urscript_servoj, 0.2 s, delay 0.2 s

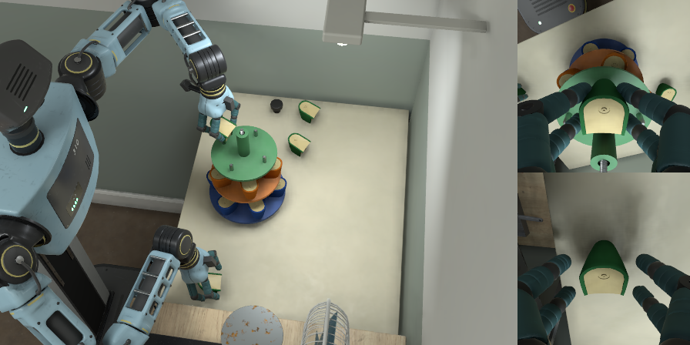R joints 43 31 -77 116 -146 90 160, 389 -51 43, 27 3 -96, -13 99 -1, 62, tips 19 -39 131, 19 39 131, -19 39 131, -19 -38 131. L joints 85 75 -73 130 -84 98 124, 373 261 263, 5 -2 -100, 36 93 -1, 22, tips 19 19 128, 19 -19 129, -19 -26 131, -19 26 131. Torso joints 758. Base. Camera 671 -664 1537, -12 53 -84, 99 16 -4
servoj([0.7516, 0.5376, -1.3452, 2.0216, -2.5568, 1.5648, 2.7982]) # right
rq_move(114) # right
set_thumb([0.019, -0.039, 0.131]) # right
set_index([0.019, 0.039, 0.131]) # right
set_middle([-0.019, 0.039, 0.131]) # right
set_ring([-0.019, -0.038, 0.131]) # right
servoj([1.4921, 1.3131, -1.2810, 2.2676, -1.4743, 1.7021, 2.1637]) # left
rq_move(205) # left
set_thumb([0.019, 0.019, 0.128]) # left
set_index([0.019, -0.019, 0.129]) # left
set_middle([-0.019, -0.026, 0.131]) # left
set_ring([-0.019, 0.026, 0.131]) # left
set_torso([0.758])
set_base([0.000, 0.000, 0.0000])

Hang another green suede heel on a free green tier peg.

servoj([0.7394, 0.5384, -1.3501, 2.0071, -2.5671, 1.5412, 2.7958]) # right
rq_move(113) # right
set_ring([-0.019, -0.039, 0.131]) # right
servoj([1.4318, 1.3318, -1.3184, 2.2869, -1.5444, 1.6333, 2.1569]) # left
rq_move(238) # left
set_thumb([0.019, 0.009, 0.126]) # left
set_index([0.019, 0.001, 0.121]) # left
set_middle([-0.019, 0.007, 0.116]) # left
set_ring([-0.019, -0.007, 0.116]) # left
set_base([0.000, 0.000, 0.0001])
